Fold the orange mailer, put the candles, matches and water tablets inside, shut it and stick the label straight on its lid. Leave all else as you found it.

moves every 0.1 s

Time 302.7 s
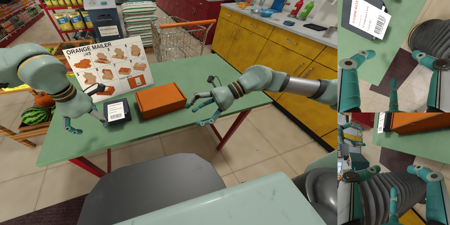C550 R526593327420559488560579489068t500458647i537521646m464521647e630551295 L430593316501600509596502473091t500554646i547473647m454473646e375520269

hold
hold
hold
hold
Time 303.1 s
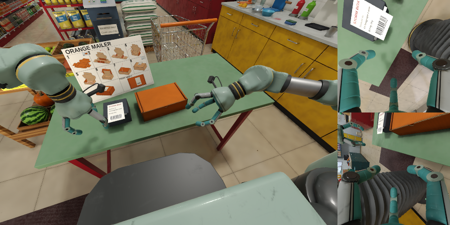C550 R526593325420559488560579489068t500458647i537521646m464521647e631551292 L430593314501600509596501473091t500554646i547473647m454473646e375519267

hold
hold
hold
hold
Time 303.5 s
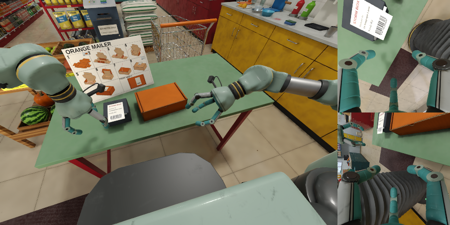C550 R526593326420559488560579489068t500458647i537521646m464521647e631551292 L430593315501600509596501473091t500554646i547473647m454473646e375519267

hold
R476499504507498507500t500502500i498499500m502498500 L499494508503500497500t500497501i498501500m503502501
R452500510514496515500t500511500i491494500m509494500 L498490518506501493500t500489500i490505500m510506500
R436501513519495519500t500512500i490494500m510494500 L497488525507501490500t500488500i489506500m511506500
